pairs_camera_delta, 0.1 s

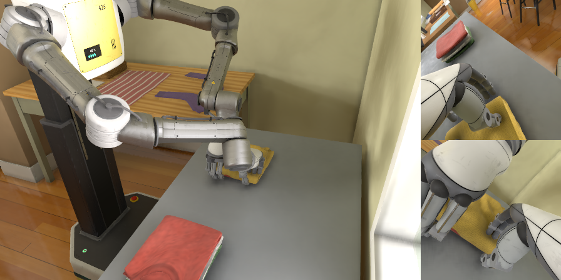R 129 120 1076, 13 74 66, 41 -65 64, 40, tips 14 23 134, 25 79 135, 7 79 136, -12 79 131. L 27 98 1120, 12 76 64, 42 -62 66, 40, tips 14 -23 134, 25 -79 136, 6 -79 136, -11 -79 131. Base. Camera 700, -5 -85 -53

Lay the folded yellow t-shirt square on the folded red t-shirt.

R: position x=+0 y=+6 z=+5 rotation rx=-0.1 ry=+0.0 rz=+0.0 grip=+1 thumb thumb_x=+0 thumb_y=+0 thumb_z=+0 index index_x=+0 index_y=+0 index_z=+0 ring ring_x=+0 ring_y=+0 ring_z=+0 | L: position x=+0 y=+6 z=+3 rotation rx=-0.1 ry=+0.0 rz=-0.1 grip=+1 thumb thumb_x=+0 thumb_y=+0 thumb_z=+0 index index_x=+0 index_y=+0 index_z=+0 middle middle_x=+0 middle_y=+0 middle_z=+0 ring ring_x=+0 ring_y=+0 ring_z=+0
